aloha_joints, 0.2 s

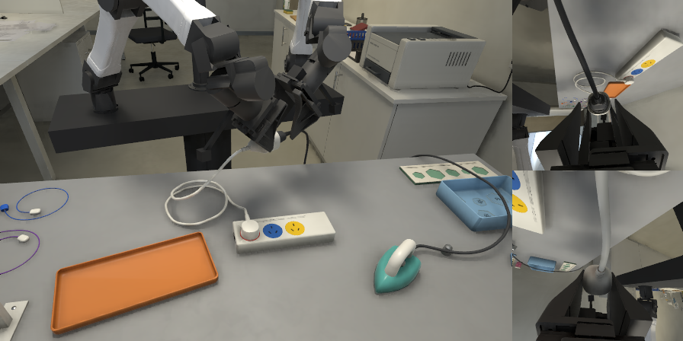R joints 33 39 78 44 46 -64, 419 35 147, -18 70 -69, -97 -24 1, 45. L joints 19 11 117 22 52 -47, 402 99 165, 18 -71 -69, 97 24 0, 59. Camera 988 -211 505, -76 31 -57, 35 93 4
[0.332, 0.190, 2.035, 0.393, 0.915, -0.812, 0.78, 0.569, 0.680, 1.368, 0.775, 0.808, -1.114, 0.60]

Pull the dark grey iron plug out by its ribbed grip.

[0.352, 0.224, 2.052, 0.321, 0.916, -0.790, 0.78, 0.569, 0.680, 1.368, 0.775, 0.808, -1.114, 0.47]
